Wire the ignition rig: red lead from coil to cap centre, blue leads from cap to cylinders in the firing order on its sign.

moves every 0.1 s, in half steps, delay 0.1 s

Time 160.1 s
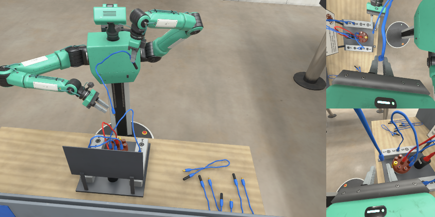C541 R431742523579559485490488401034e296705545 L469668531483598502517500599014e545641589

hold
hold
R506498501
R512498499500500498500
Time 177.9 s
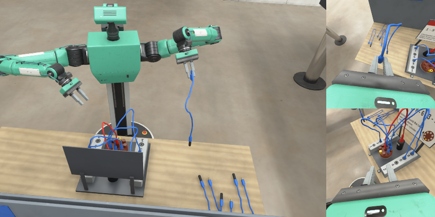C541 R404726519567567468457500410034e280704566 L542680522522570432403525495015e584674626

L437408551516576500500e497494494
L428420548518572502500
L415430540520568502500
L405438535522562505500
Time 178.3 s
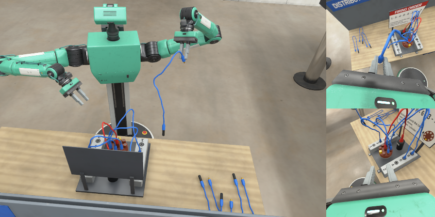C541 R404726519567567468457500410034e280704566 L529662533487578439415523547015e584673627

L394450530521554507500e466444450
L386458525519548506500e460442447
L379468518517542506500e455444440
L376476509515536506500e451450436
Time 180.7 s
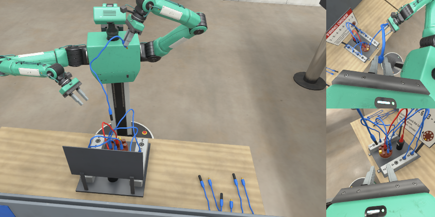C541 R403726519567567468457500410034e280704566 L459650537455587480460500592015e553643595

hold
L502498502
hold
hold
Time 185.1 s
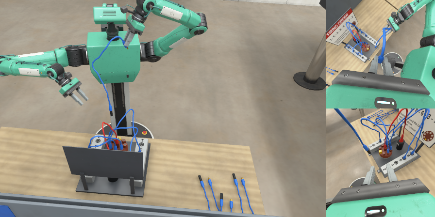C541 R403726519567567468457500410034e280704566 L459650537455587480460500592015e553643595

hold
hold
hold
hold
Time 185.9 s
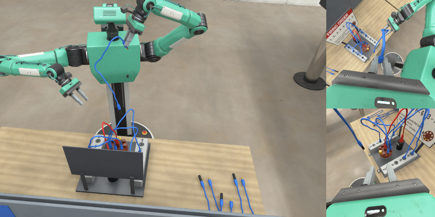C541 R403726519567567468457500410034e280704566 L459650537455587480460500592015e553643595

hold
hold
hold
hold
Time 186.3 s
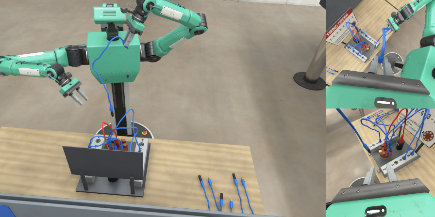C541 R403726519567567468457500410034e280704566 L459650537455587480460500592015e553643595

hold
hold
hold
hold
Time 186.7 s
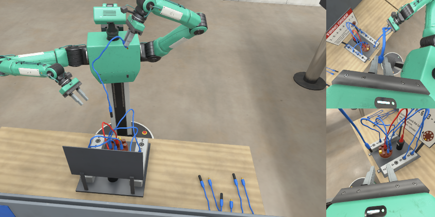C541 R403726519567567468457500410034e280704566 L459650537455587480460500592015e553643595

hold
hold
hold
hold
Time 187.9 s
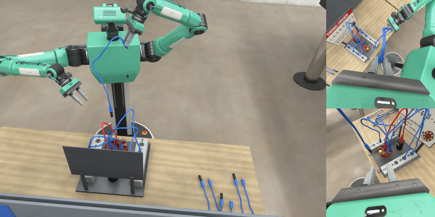C541 R403726519567567468457500410034e280704566 L459650537455587480460500592015e553643595

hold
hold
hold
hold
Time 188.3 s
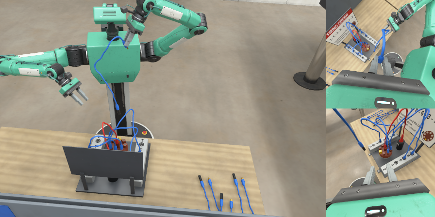C541 R403726519567567468457500410034e280704566 L459650537455587480460500592015e553643595

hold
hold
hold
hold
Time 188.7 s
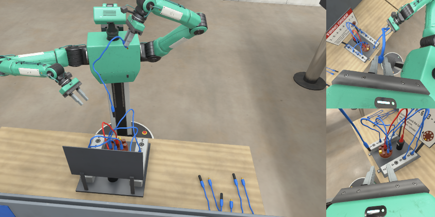C541 R403726519567567468457500410034e280704566 L459650537455587480460500592015e553643595

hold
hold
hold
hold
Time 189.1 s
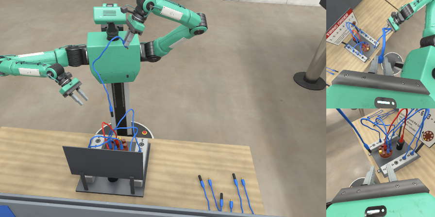C541 R403726519567567468457500410034e280704566 L459650537455587480460500592015e553643595

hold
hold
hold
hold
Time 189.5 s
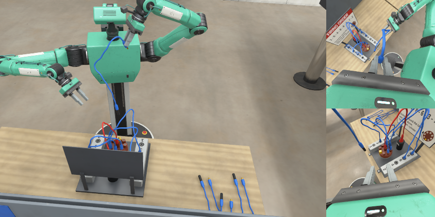C541 R403726519567567468457500410034e280704566 L459650537455587480460500592015e553643595

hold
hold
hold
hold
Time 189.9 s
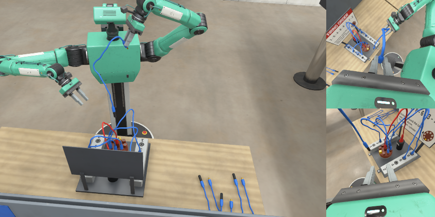C541 R403726519567567468457500410034e280704566 L459650537455587480460500592015e553643595

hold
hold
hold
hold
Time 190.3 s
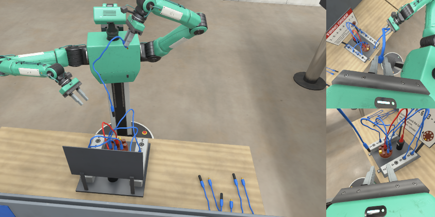C541 R403726519567567468457500410034e280704566 L459650537455587480460500592015e553643595

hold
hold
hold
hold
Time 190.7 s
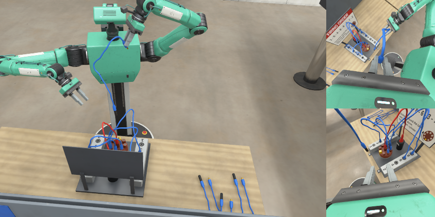C541 R403726519567567468457500410034e280704566 L459650537455587480460500592015e553643595

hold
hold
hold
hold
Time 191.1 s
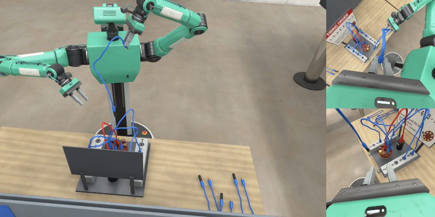C541 R403726519567567468457500410034e280704566 L459650537455587480460500592015e553643595

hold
R524488505498490502500
R548480506498482504500
R578490505495472505500
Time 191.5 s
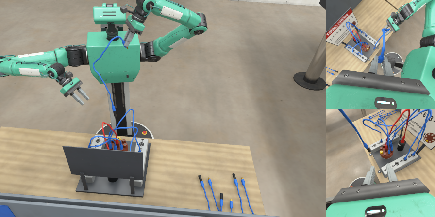C541 R406725519568567471461499408034e281703565 L459650537455587480460500592015e553643595

R596510506495468505500
R598534506496468503500
R586548506496474503500e567504426
R566544508496480502500e551508446
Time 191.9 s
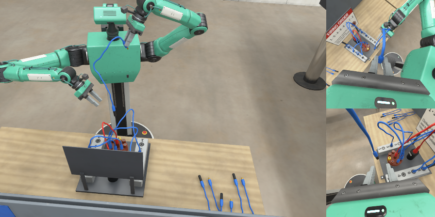C541 R427730519570569485484495401034e297701543 L460650536455587480460500592015e553643595

R544532505496486502500e539508462
R522516505
R508504503500498500500
hold
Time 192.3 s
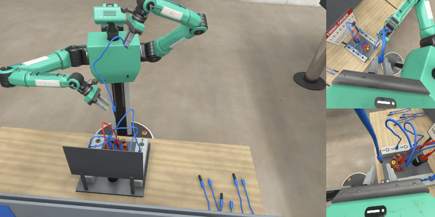C541 R433735520571570489491493401034e303702538 L459650537455587480460500592015e553643595

R500498502
hold
hold
hold
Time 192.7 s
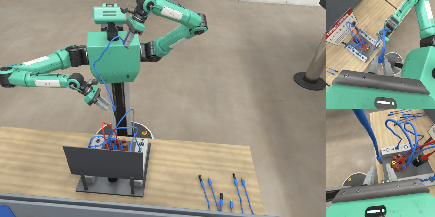C541 R433735520571570489491494401034e303702538 L459650537455587480460500592015e553643595

hold
hold
hold
R510502503499500492500
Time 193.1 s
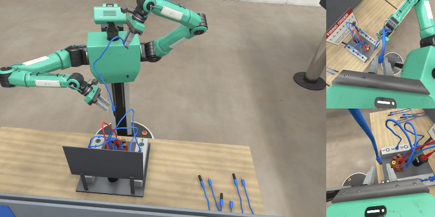C541 R433735520571570489491494401034e303702538 L459650537455587480460500592015e553643595

R520506504498500486500
R528508505497500488500
R532504502499498492500
R530502500
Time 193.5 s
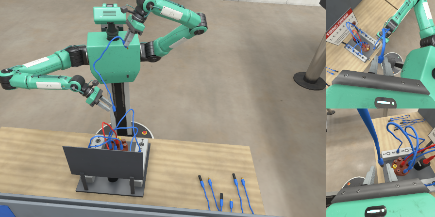C541 R438736520576564489491493401034e305705536 L459650537455587480460500592015e553643595

R522500499500500498500
hold
hold
hold
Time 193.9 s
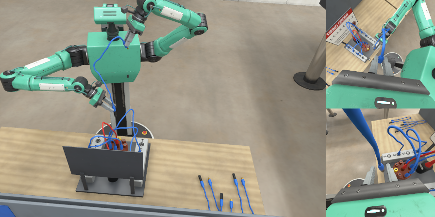C541 R441736519577563489491494401034e307706535 L460650536454587480460500592015e553643595

hold
R502500500
R504498500498500500466
R504498500
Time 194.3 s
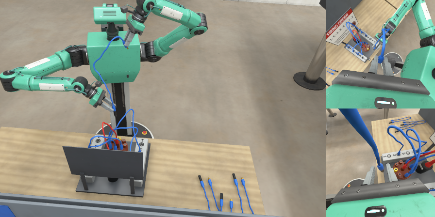C541 R441737519577563489491493401034e307706535 L459650537455587480460500592015e553643595

hold
hold
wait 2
L500522496500496502500
R496502502500502500500 L502550486497490506500
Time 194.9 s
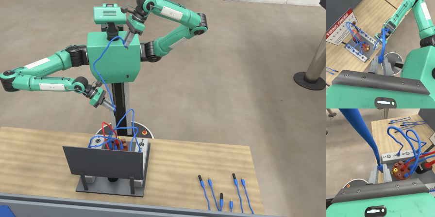C541 R441736519577563488491493401015e307706534 L459650537455587480460500592015e553643595

R483514490502512500500 L503580474495484507500e532530502
R465530474502526502500 L504602468495480509500e536534504
R441552457503542504500 L502612466495480511500e536538502
R424568447505554507500 L502614464493480511500e532538500
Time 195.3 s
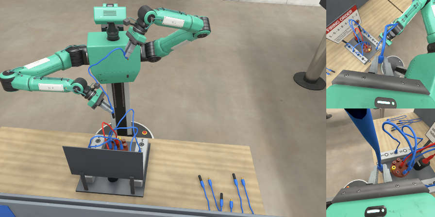C541 R438740516575563482482494402015e304707536 L460666531453584473451500587015e559649595

R414576441507560507500 L505614462493478509500e527536497
R413576439507560505500 L504614464491478509500e521532494
R421574438508558503500 L506614464491478509500e515526492
R435568436506554503500 L506614464491478509500e508520487
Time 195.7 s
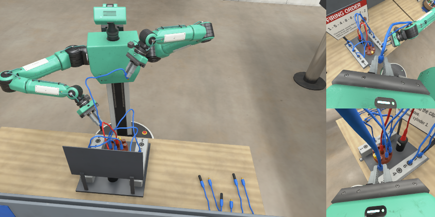C541 R419757502558568455440498420015e296715544 L461693523451578461437500578015e566657595

R466558433504542502500 L507614463491478509500e500516480
R494548435504532502500 L507614461489478509500
R512530447504518500500 L509612461489478509500
R518514466502508500500 L509612463489478507500
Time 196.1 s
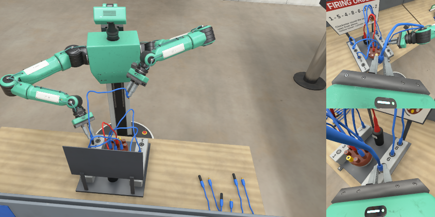C541 R412768490543570444421499438015e299720542 L461715516453573450427500569015e566660592

R512504485 L508612465489476507500
R504500498498502500500 L508612465489476507500
L509612463489478507500
L509610461487478507500
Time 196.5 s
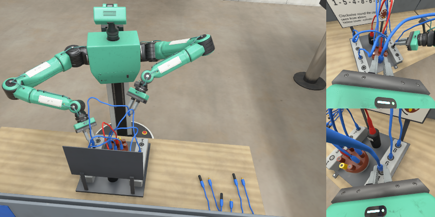C541 R415770485541571442419500442015e303722538 L463742507458566437416499555015e565677577

L502598454487480507500
L494582447489482505500
L485556438492488503500e468560450
L480534435494492501500e461536453
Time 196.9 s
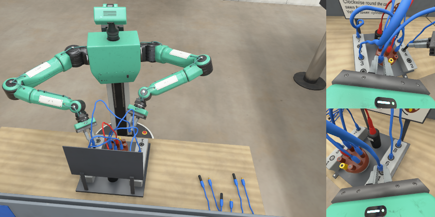C541 R415770485541571442419499442015e303722538 L463760499464560429411499545015e564695568

L480514447
L484504464498496500500
L492498481
hold
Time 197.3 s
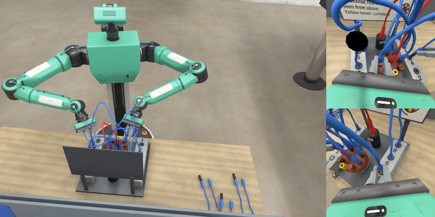C541 R415770485541571442419499442015e303722538 L458766487466558426409500541015e558700560

hold
hold
hold
hold
R500504502 L499506510
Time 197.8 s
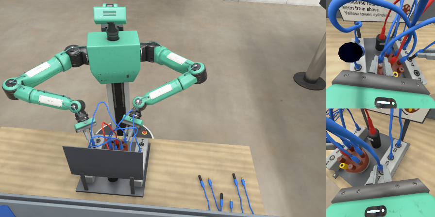C541 R415770485541571442419499442015e303722538 L458765486467558425409500541015e557700560

R502510504500498500500 L496512516498500500500
R502512502 L497512512
R504508500 L498508502
R502510500e507500495 L498508500
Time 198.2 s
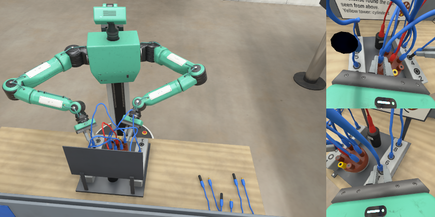C541 R415772484541571443419499441015e303723539 L457768488467557425409500541015e557703560

R500510502 L500510502
R500506502
hold
hold
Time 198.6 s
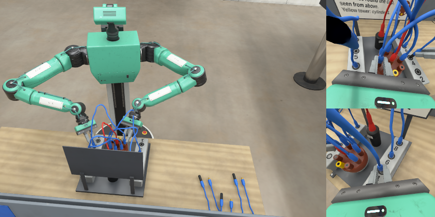C541 R415774484542571443419500441015e303723538 L457769487466556424409500541015e557705559

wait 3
R502496502
hold
hold
R502498502
hold
R502500502 L503504504
R502506502 L503510504
R502512502 L503518504
R502522502 L503526504502498500500
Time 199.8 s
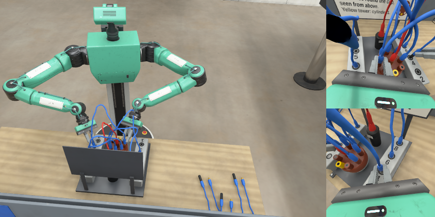C541 R415775484541571443419499441015e303723538 L457769487466556424409500541015e557705559

R502528502 L503528506e497514496
R502534504 L503534506e497516496
R502540502 L503540504e493514493
R502542504 L503536504
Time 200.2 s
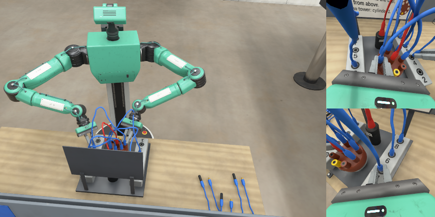C541 R415779484542569441419499441015e304726538 L457772487466554423409500540015e557709559

R502550502 L502538502
R500558504 L502538500
R500556504 L500534500
R502546502 L502522502
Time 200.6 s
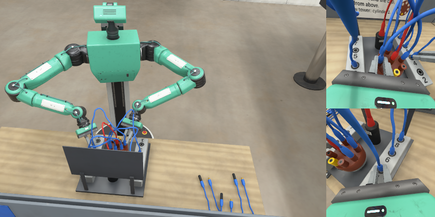C541 R415782484543568440419499441015e304728539 L457772487466553422409501540015e557709559

R504538500 L503508504
L503502504
R504536498 L503498504
R502520500 L501496506
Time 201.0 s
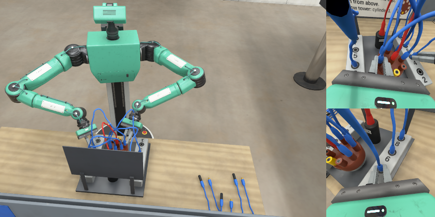C541 R415783484543568440419499441015e304729539 L457772487466555424409500540015e557708559

R500506502
R500498504
R502494504 L503496506
hold
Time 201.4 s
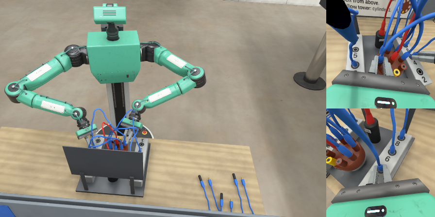C541 R415783484542570442419500441015e304728539 L457772487466556424409500541015e557707559

hold
hold
hold
R502494504500500502510 L503496506500500500510
R502494504500500502507 L503496506500500500507
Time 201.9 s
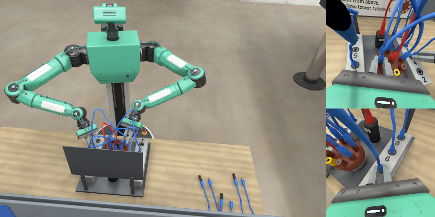C541 R415783484542570442419500441015e304728539 L457772487466556425409500541015e557707559

hold
hold
R500500502 L502500502
R493488511 L506492515
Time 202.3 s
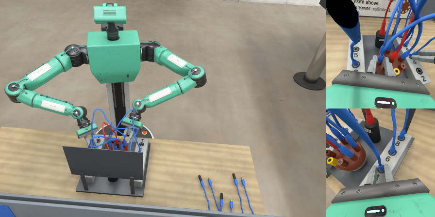C541 R415782485541570442419499441022e304728538 L457771488466556425409500540022e557707559

R487470523500498500500 L514480534500502500512e518482518
R483444538500492500500e472466519 L525472563502506498500e532472536
R484422550500488500512e465454526 L534466585502510498500e548466556
R487404557498482498500e462448532 L538444587504514498500e552444569
